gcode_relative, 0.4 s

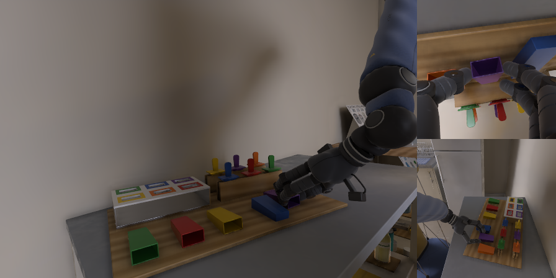R 655 -92 38, 73 12 -67, 4 98 22, 43, tips 0 -33 177, 15 33 178, -15 32 178. Camera 246 342 256, 89 -44 -11, -44 -90 -5

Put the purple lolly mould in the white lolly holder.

G91 G1 X0.2 Y-2.1 Z1.0 A0.0 B0.0 C0.0 S37.1
M100 (thumb) 0.0 -0.9 0.2
M100 (index) 0.0 1.2 0.2
M100 (middle) 0.0 -1.7 -0.2
